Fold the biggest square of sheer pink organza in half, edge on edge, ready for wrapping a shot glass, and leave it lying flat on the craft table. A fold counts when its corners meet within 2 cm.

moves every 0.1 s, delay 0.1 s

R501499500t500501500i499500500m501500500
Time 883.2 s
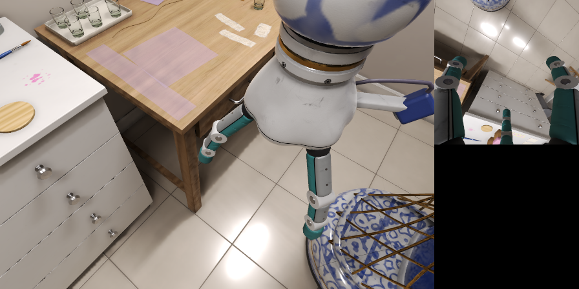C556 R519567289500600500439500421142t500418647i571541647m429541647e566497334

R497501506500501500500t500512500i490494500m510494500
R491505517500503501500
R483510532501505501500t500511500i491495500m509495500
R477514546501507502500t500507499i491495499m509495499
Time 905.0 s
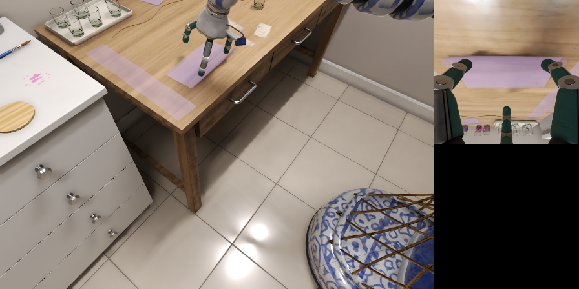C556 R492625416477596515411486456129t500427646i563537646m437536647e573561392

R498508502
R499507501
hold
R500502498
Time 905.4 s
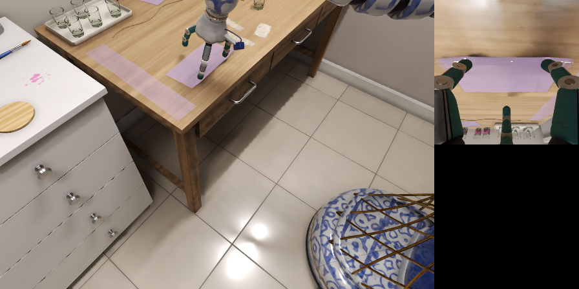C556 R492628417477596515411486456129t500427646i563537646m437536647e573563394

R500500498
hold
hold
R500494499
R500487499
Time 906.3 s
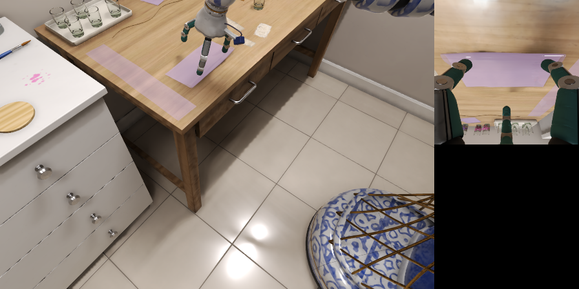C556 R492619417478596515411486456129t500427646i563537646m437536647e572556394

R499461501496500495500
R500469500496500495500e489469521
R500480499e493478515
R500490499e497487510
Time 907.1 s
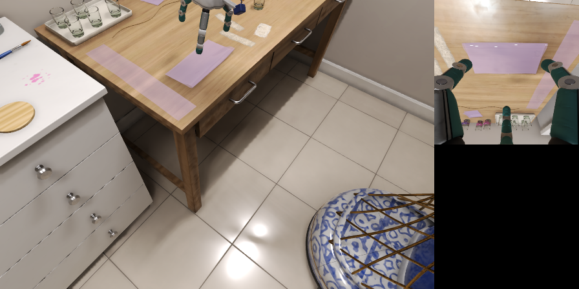C556 R491606417483598511411490456129t500427646i563537646m437536647e568545401

hold
hold
hold
hold
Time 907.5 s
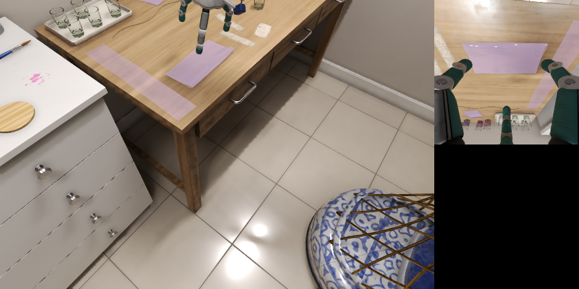C556 R491606417483598511411490456129t500427646i563537646m437536647e568545401

hold
hold
hold
hold
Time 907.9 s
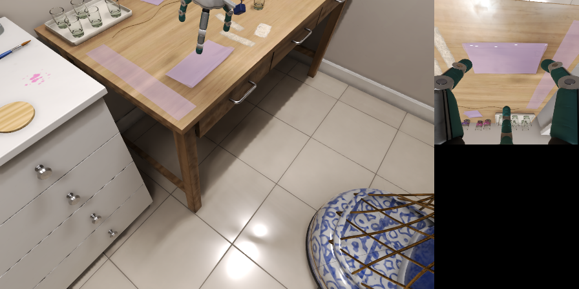C556 R491606417483598511411490456129t500427646i563537646m437536647e568545401

done
